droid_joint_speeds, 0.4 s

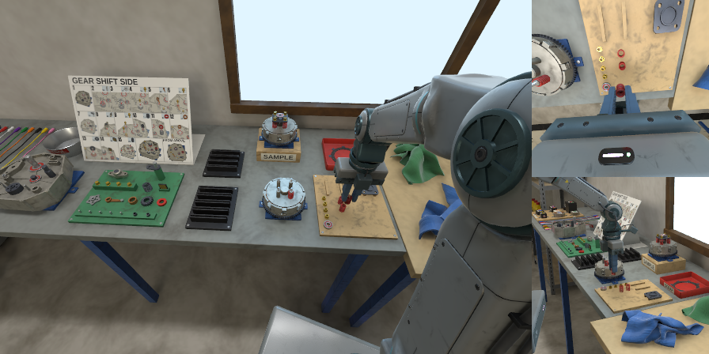R joints -24 12 -10 116 3 53 -4, 460 109 113, 0 0 -100, 30 -96 0, 16. Torso joints 424. Base. Head 21 46. Camera -2 178 617, 65 24 -72, 35 -94 0

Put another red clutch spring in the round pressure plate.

[-0.28, -0.01, 0.17, -0.22, -0.04, 0.23, 0.47, 1.00, 0.000, 0.000, 0.000, 0.000, 0.00, 0.00]
